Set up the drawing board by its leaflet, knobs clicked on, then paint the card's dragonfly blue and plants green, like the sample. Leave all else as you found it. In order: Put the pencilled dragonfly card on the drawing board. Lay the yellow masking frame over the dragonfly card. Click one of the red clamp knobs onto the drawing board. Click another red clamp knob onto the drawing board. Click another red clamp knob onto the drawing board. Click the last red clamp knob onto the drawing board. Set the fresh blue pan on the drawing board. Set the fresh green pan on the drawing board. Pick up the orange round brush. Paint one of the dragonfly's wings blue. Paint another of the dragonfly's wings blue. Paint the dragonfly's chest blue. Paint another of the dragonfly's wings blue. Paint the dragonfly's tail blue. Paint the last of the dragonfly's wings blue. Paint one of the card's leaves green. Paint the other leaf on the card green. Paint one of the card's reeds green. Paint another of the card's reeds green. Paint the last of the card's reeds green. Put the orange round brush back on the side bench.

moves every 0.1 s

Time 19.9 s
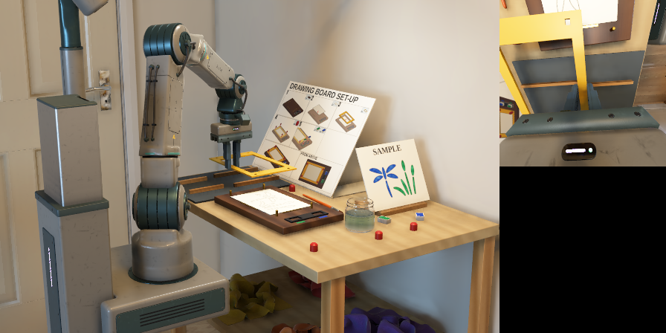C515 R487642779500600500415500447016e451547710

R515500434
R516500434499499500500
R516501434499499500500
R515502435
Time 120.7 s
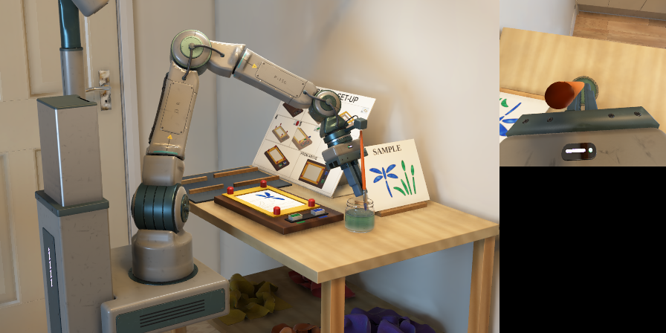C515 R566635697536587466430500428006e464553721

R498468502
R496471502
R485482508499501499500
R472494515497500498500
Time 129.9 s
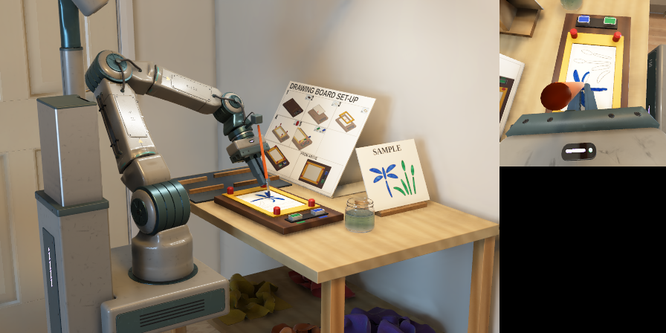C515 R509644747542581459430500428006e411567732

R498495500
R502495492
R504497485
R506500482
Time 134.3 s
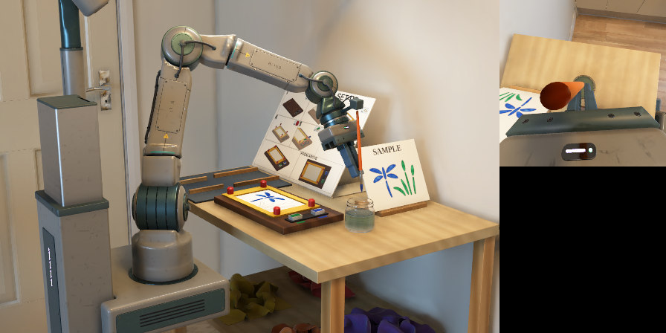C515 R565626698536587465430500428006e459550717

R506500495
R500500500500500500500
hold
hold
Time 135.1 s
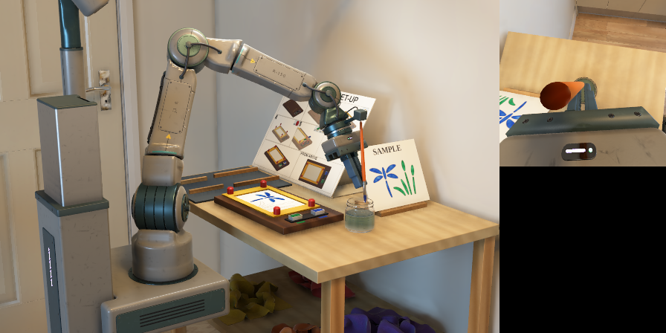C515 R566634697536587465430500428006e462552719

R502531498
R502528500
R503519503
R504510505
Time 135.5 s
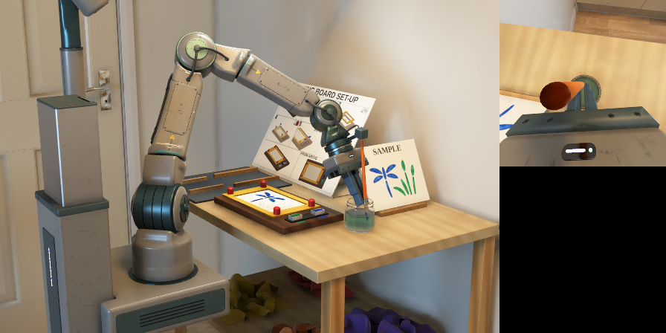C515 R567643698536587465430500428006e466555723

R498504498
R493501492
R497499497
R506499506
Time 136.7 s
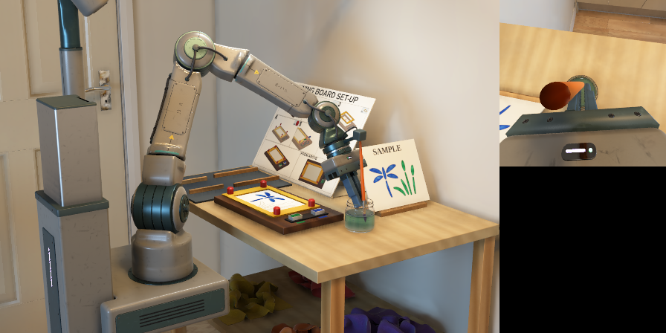C515 R567644697536587466430500428006e466554722

R503501503
R494500493
R497499497
R506500507
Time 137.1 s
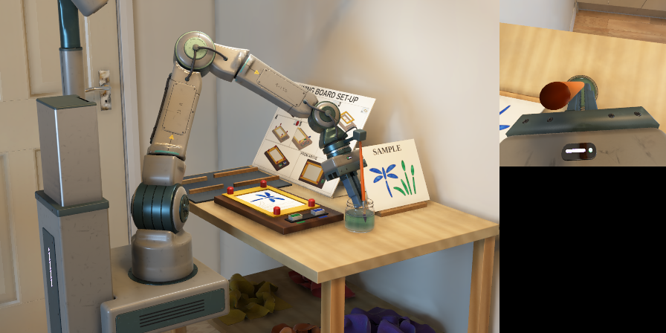C515 R567644697536587466430500428006e466554722

R503501503
R494500493
R497499497
R506500507
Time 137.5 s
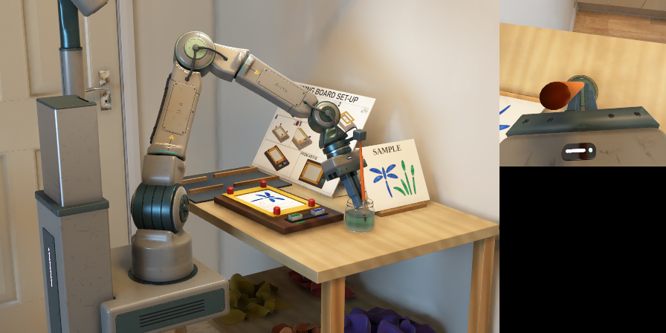C515 R567644697536587466430500428006e466554722

R503501503
R493500493
R494500493
R501500502
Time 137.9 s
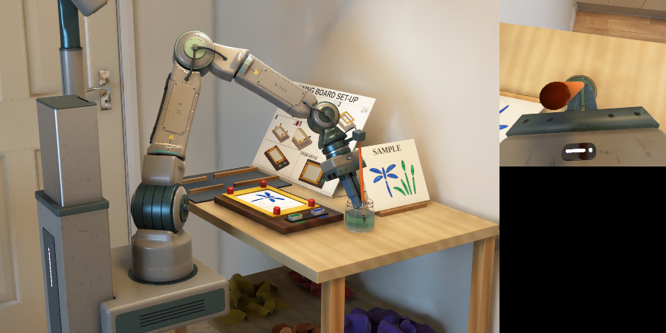C515 R566644696536587466430500428006e466554722

R504491505
R501479502
R499470500
R499468501
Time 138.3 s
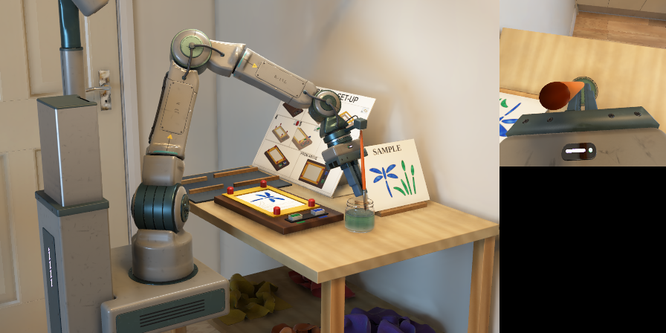C515 R566637697536587466430500428006e464553720

R499468502
R498472502
R498482501
hold
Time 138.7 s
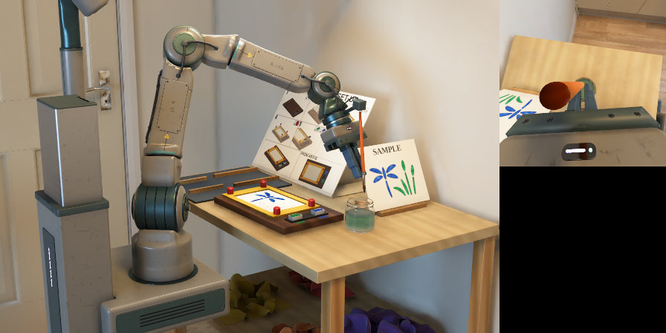C515 R566626698536587465430500428006e460550716

hold
hold
R485499501499500499500
R469499503498500499500
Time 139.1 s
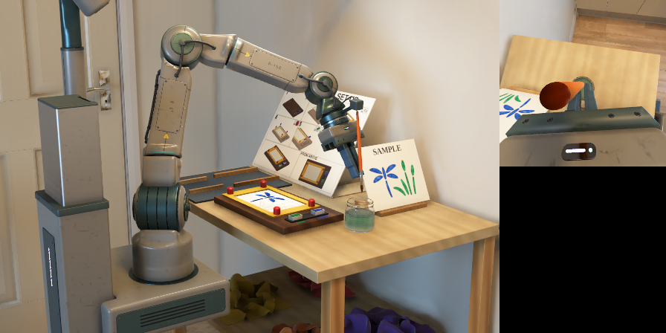C515 R564626698536586465430500428006e458550715

R457501506498500498500e459495495
R455506506497501498500e453503509
R451510506497501497500e448510519
R448514506497501497500
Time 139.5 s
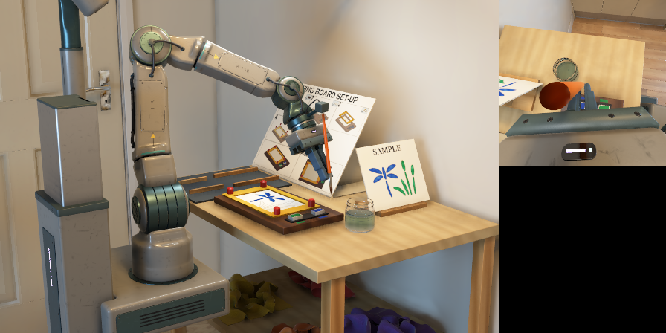C515 R543628700540583462430500428006e440550717

R451518506497500497500
R458522505
R467522504498500499500
R474522503
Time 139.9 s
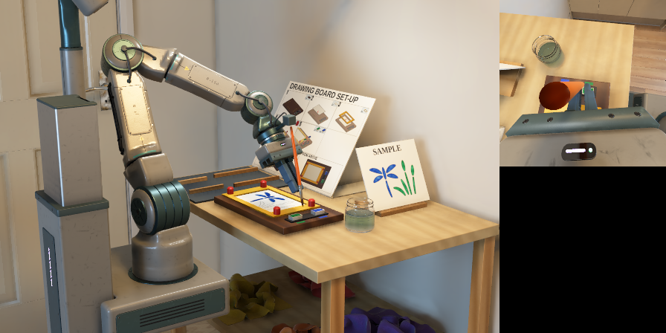C515 R527637702542581459430500428006e422556722

R482518502
R491513501
R499507500
R501503500
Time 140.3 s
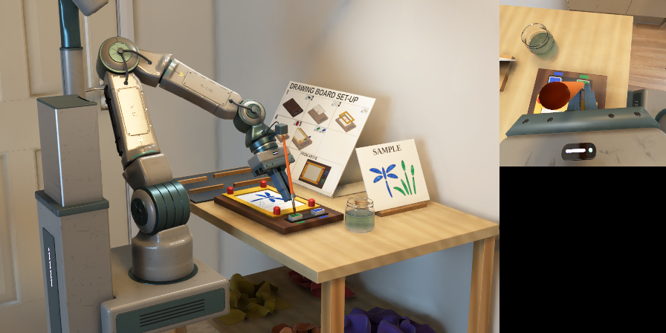C515 R524641703542581459430500429006e419558723

hold
hold
R503501502
R504501504
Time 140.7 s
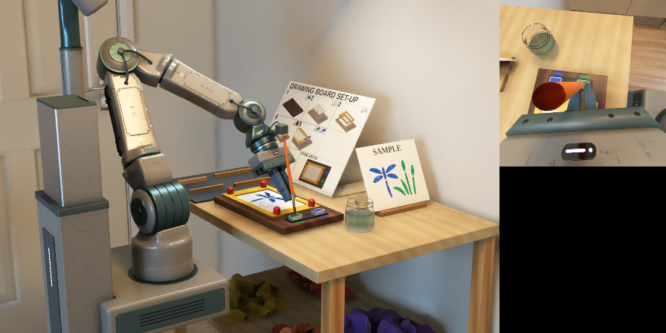C515 R524641703542581459430500429006e419558724

R499501499
R493501494
R498501498
R506501505
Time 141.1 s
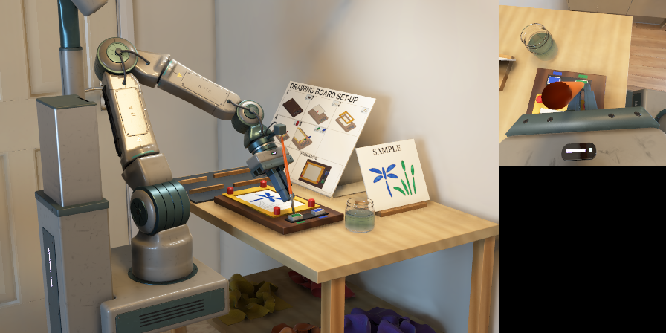C515 R523641702543581459430500428006e418558723

R503501502e505497498
R495501495
R497501497
R506501505
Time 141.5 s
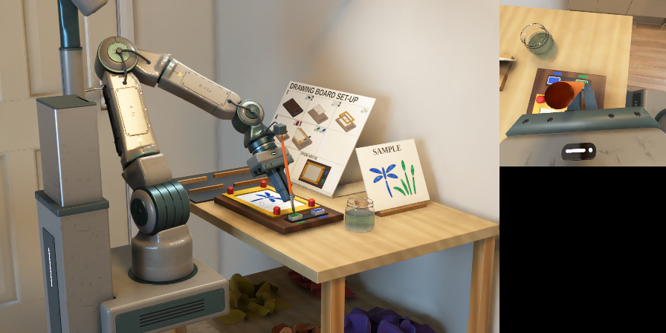C515 R523641703542581459430500428006e418557722

R503501502
R495501495
R495500496
R502500505
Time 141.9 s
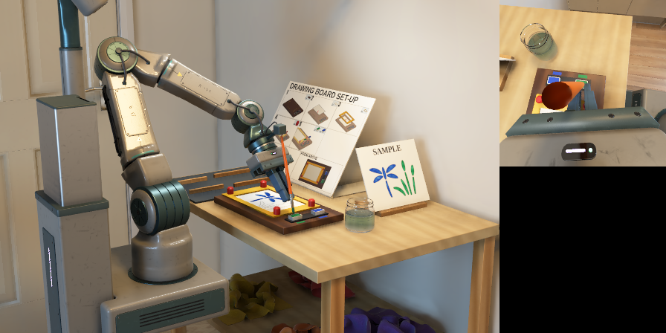C515 R523641703542581459430500428006e418557723

R498495516
R486490525
R472491533e471511496
R466497540e468513497
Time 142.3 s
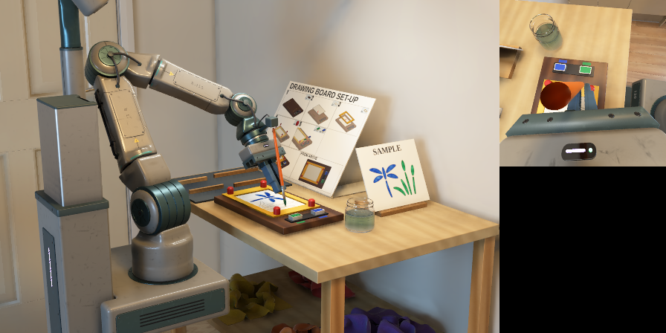C515 R516639714542581459430500428006e412560723

R466504540e472515500
R469507537
R474510530
R479509524
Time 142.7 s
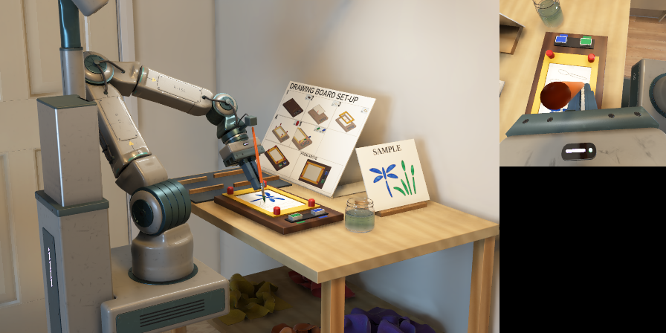C515 R504641728543580459430500428006e401566723

R488509514
R496508505
R500506500
hold
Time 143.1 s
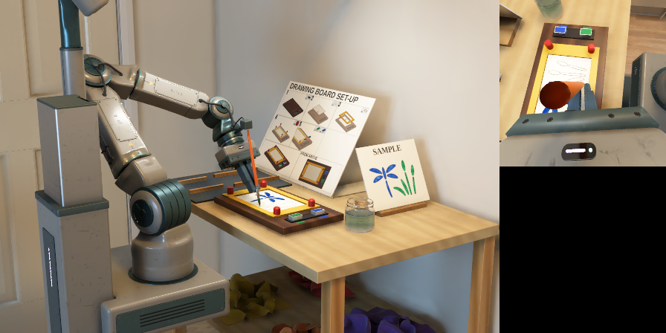C515 R502644730542581459430500428006e400568724

hold
R503501503
R506501506
R507501509
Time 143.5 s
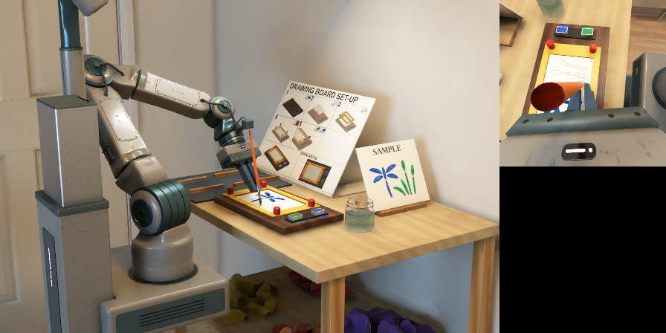C515 R504644732542580458430499429006e401569726

R506501511
R504501512
R502501513
R499501512
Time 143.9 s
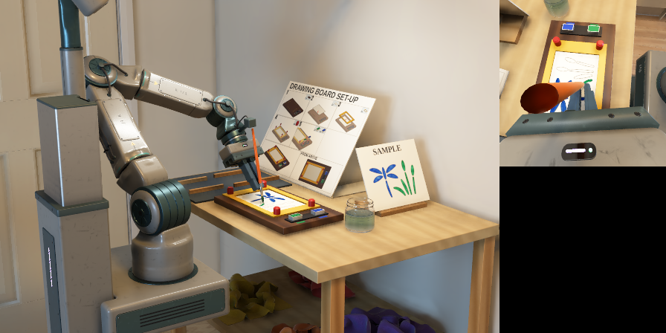C515 R505644736542580458430500429006e402569729

R497501511
R496501511
R495501509
R497498506501500501500
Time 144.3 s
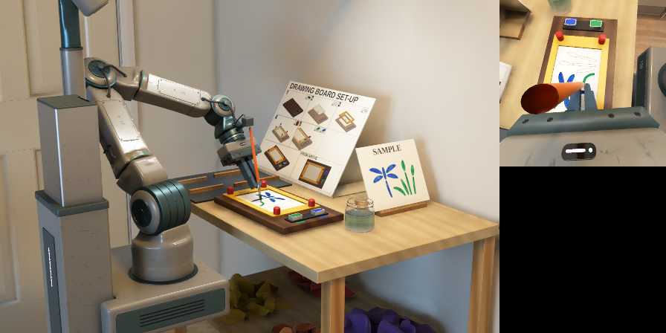C515 R503644740543580458430500429006e401571730

R498495501
R500494492
R500496484
R500500479
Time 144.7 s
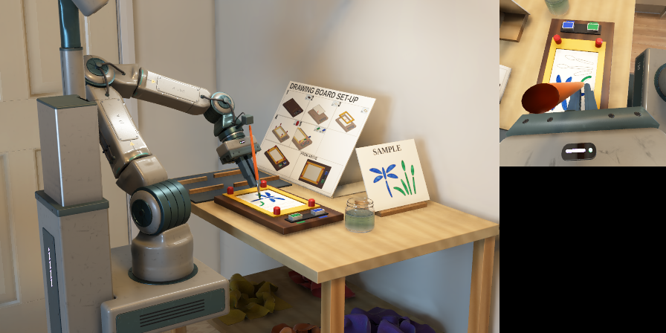C515 R503642736542581459430500429006e401569727

R500503480
R500504487
R501505496
R501504503
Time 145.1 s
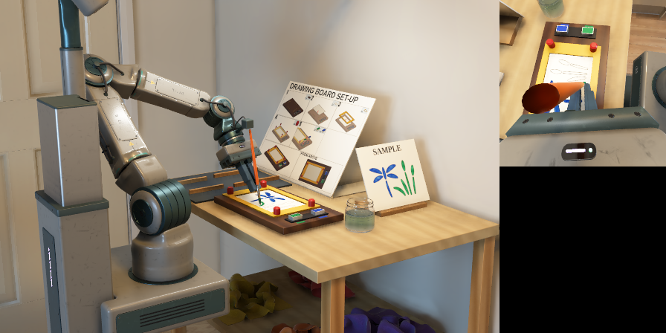C515 R503644732542581459430500429006e400568725

R502502507
R502501509
R502501510
R501501511
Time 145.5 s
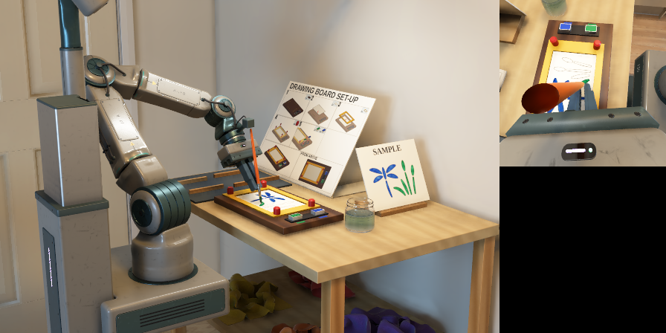C515 R504644735542581458430499429006e401569727

R500501511
R500501510
R500501509
hold
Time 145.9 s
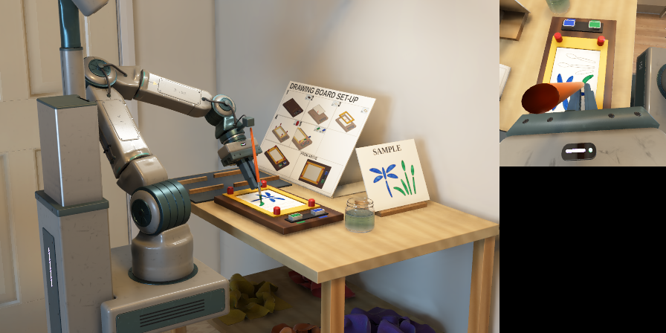C515 R504644738542581458430500429006e402570729

hold
hold
R500498501
R501495500
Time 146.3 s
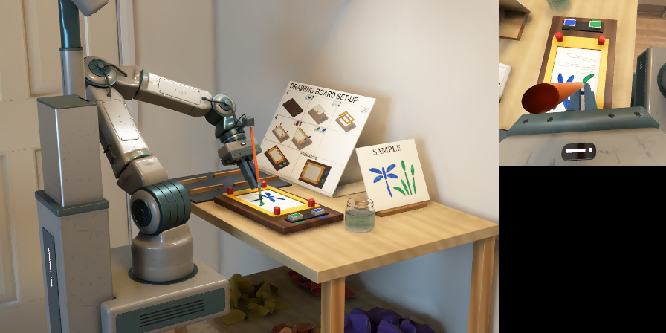C515 R504643739542581459430500429006e402570729

R507494497
R514496494
R519500493
R518502493e515495505
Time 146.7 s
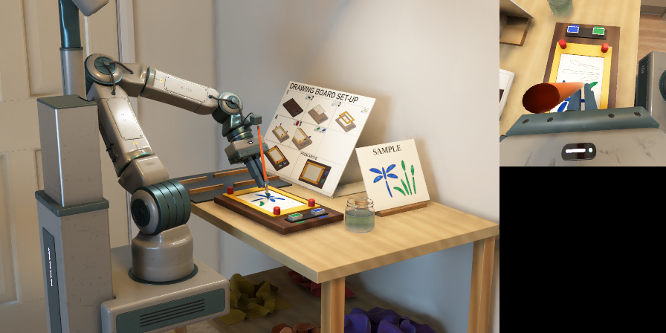C515 R509642736542581459430500429006e405568730

R511504495e510497503
R504505498e503499502
R498504497e498501500
R494502495e494500496
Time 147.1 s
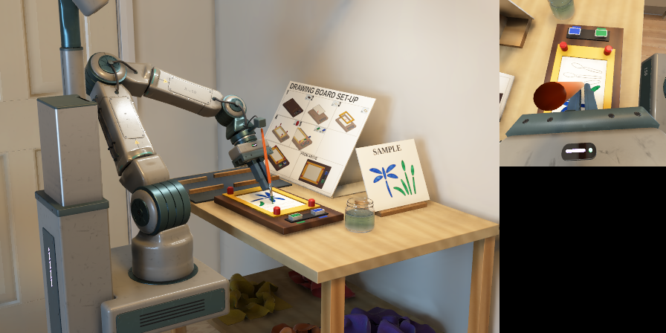C515 R511644735542581459430500428006e408568731

R492501492e493499493
R492501491e493498492
R492501491e493498492
R492501490
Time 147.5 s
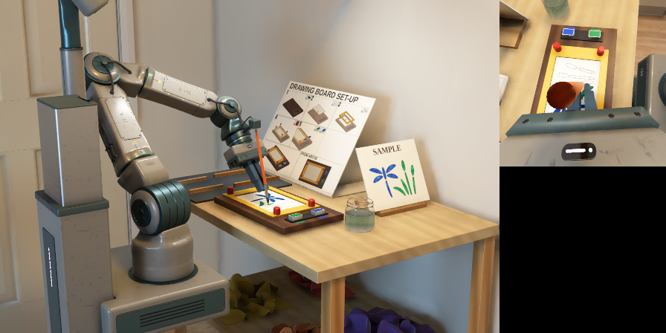C515 R508644732542581459430500428006e405567728

R492501490
R493501490
R492501490
R494501491
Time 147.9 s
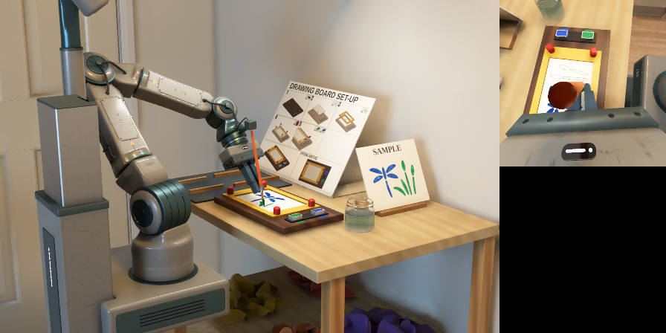C515 R505644728542581459430500428006e402567725

R499501496
R506501503
R509501507
R509501507
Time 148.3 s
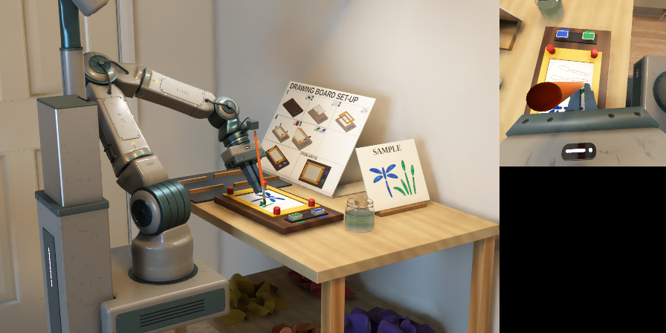C515 R506644729542581458430499429006e403567726

R508501507
R508501509
R507501509
R506501509
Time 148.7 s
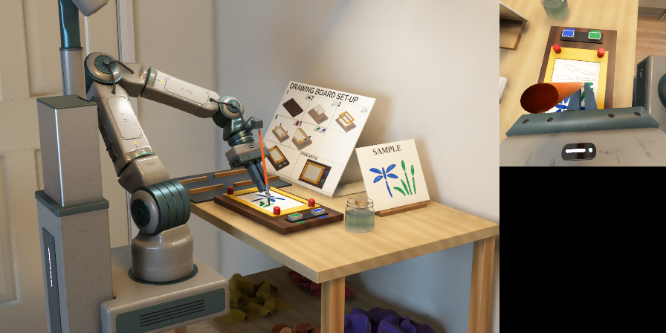C515 R509644732542581458430499429006e406567729

R505501508
R505501508
hold
hold
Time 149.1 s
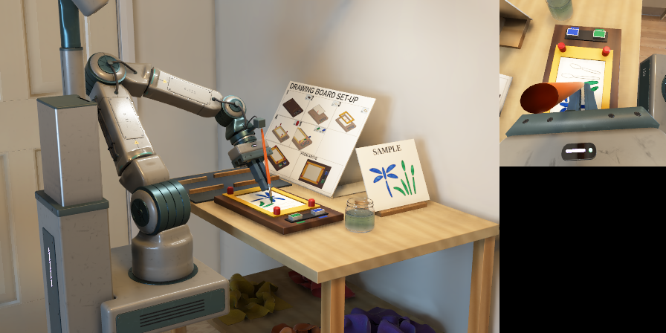C515 R511644734542581458430499429006e408568731

hold
R505487498
R511474494
R522467485501500501500
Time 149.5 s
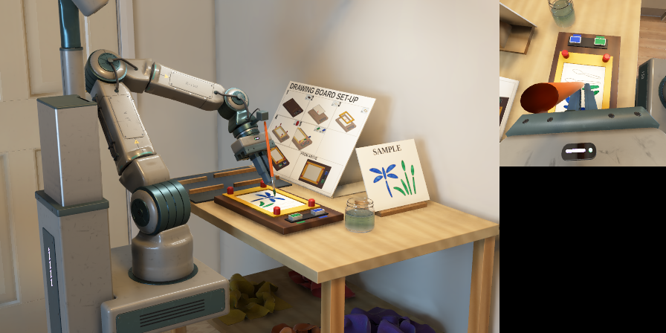C515 R513637733542581459430500429006e409566729

R532469478501500501500
R543477471502500501500e536479492
R549485467502500501500e545479492
R552491465502500502500
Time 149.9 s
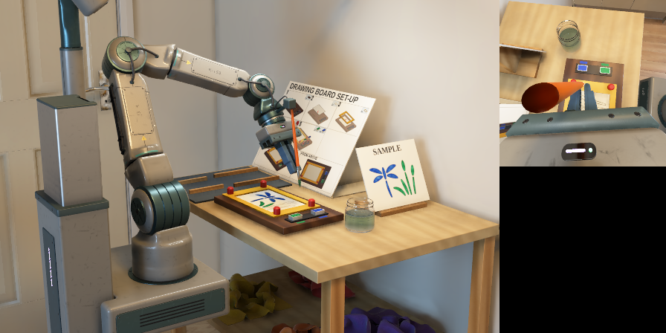C515 R528629723540583461430500429006e422558725

R553492465502500502500
R553492465502500502500
R552493466502500501500
R548495469502499501500
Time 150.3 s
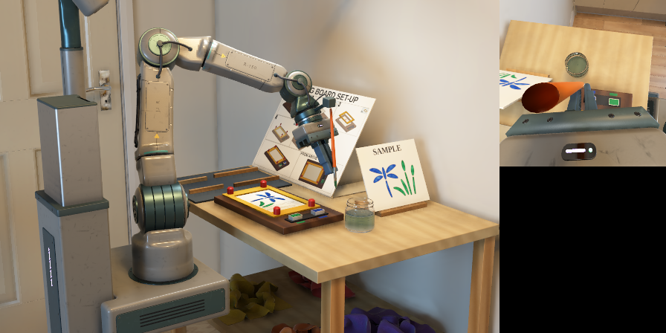C515 R552626707537586464430500429006e444552722

R543497472
R535500477501500501500
R527501483
R515501491
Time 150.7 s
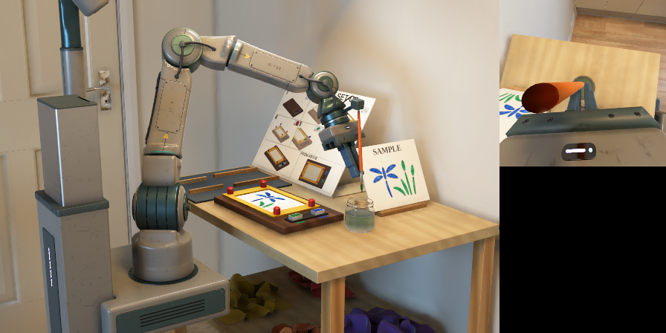C515 R565626698535587465430500429006e459552720

R506500496
hold
hold
R500509500
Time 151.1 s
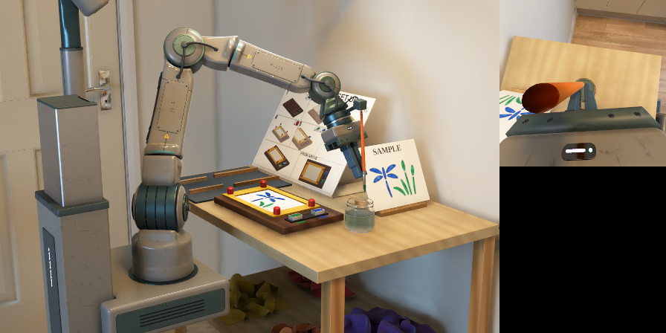C515 R566626697536587465430500429006e460552720

R501519500
R502527499
R502529498
R501530498
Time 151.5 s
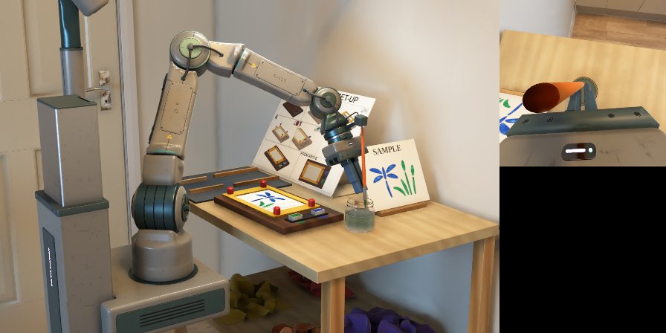C515 R567637697535587465430500429006e463554723

R501528499
R500521500
R500513500
hold
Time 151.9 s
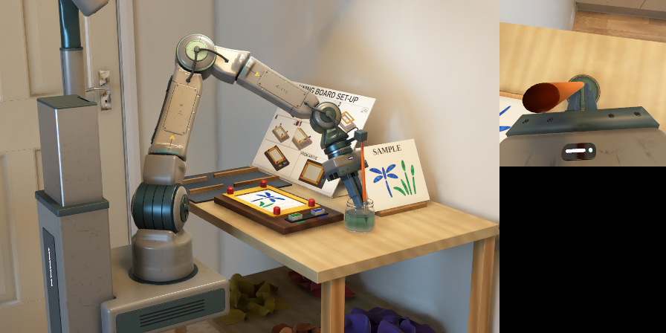C515 R567645697536587465430500429006e466556726

R500499500
R500488501
R500478501
R499470501
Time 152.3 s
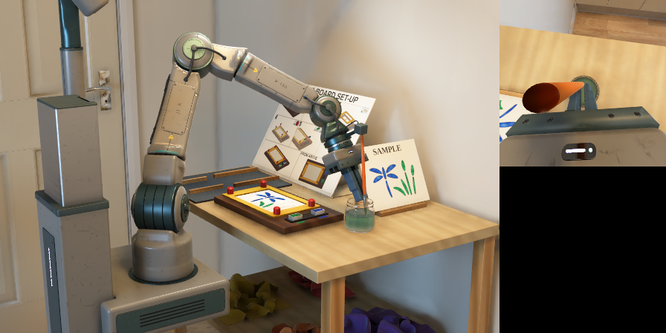C515 R567639697536587465430500429006e465555724

R498468501
R498468501
R496471501
R484481502499500499500
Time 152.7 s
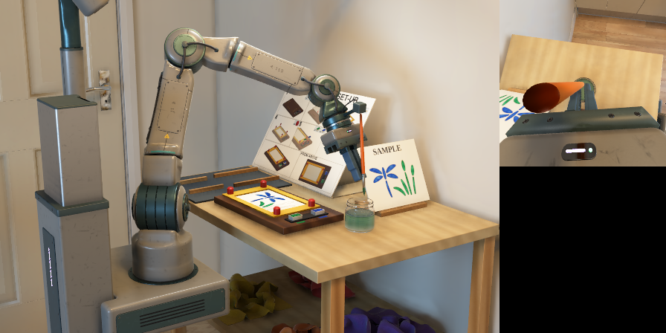C515 R565626698536587465430500429006e460552720

R469492504
R457502506498500498500e456498502
R451507506497500497500e449505511
R448512507496500497500e444510514
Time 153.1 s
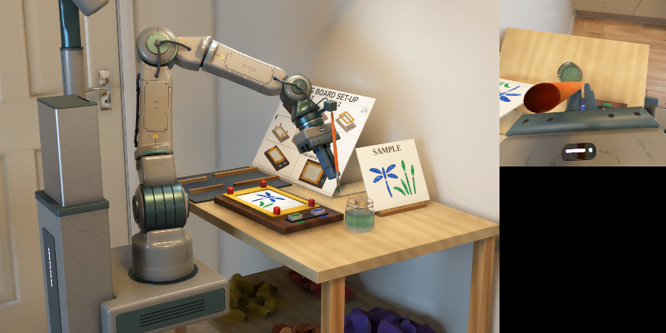C515 R548627700539584463430501428006e443551719

R447515506496500497500e445513512
R453519505497501498500e452514510
R459522505498501499500
R468523504
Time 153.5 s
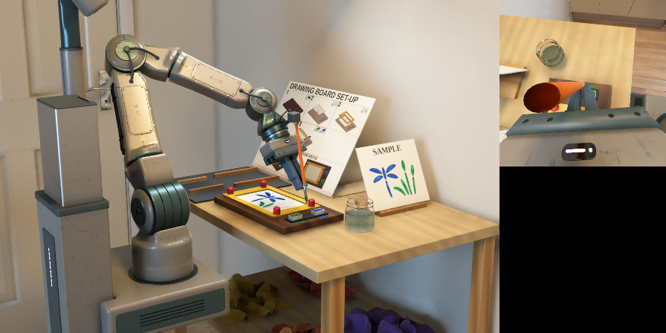C515 R531634702542581460430500429006e424556723

R475522503499500500500
R485518502
R493512501
R499506500
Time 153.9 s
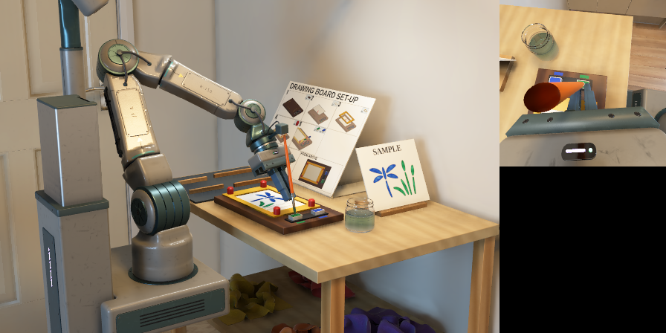C515 R524641703542581459430500429006e418559725

hold
hold
R503501503
R504501504
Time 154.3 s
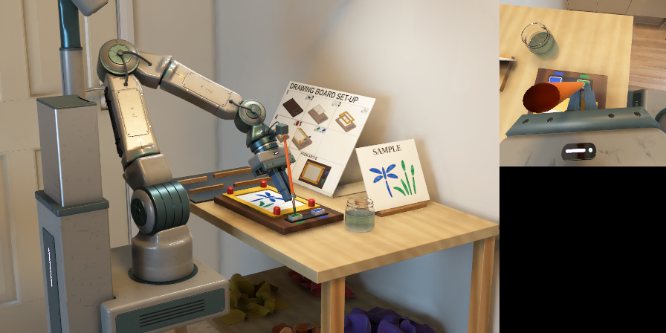C515 R524641704542581458430499429006e418559726

R499501499
R494501493
R498500498
R506501506
